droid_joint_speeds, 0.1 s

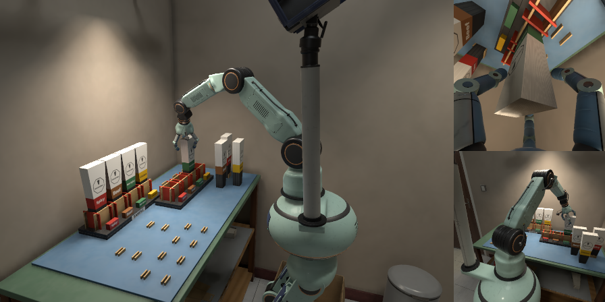R joints 19 39 74 -24 46 -8, 611 -291 255, 18 -40 -90, 98 10 15, 83, tips 0 -50 146, 43 24 146, -43 25 146. Torso joints 303. Base. Camera -100 1114 693, 31 -91 -29, -95 -32 1

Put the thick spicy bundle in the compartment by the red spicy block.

[0.01, -0.11, -0.13, 0.09, 0.22, -0.13, 0.42, 0.000, 0.000, 0.000, 0.000, 0.000, 0.000, 0.000, 0.000, 0.000, 0.000, 0.000, 0.000, 0.00]
